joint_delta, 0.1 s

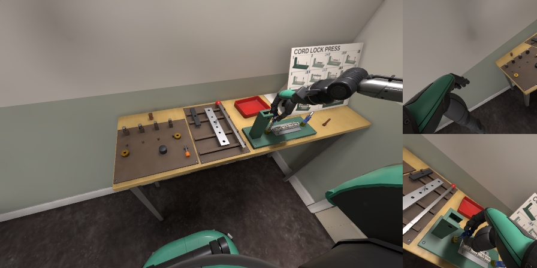R joints 55 107 -61 120 78 -38 26, 436 -439 113, 0 1 -100, 100 -3 0, 10, tips 15 35 125, 24 59 126, 6 60 125, -10 42 59, -22 40 54. L joints 94 101 -41 129 101 -91 32, 351 349 370, 0 0 -100, -100 0 0, 96, tips 15 12 123, 21 -106 124, 4 -106 125, -13 -107 122, -28 -104 102. Torso joints 221. Base. Head -18 42. Camera 144 -26 480, 60 -23 -77, -31 -95 5

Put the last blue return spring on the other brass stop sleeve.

R496497495498490507506490t502508498i499494498m500498499r500500500l500500500 B500500500
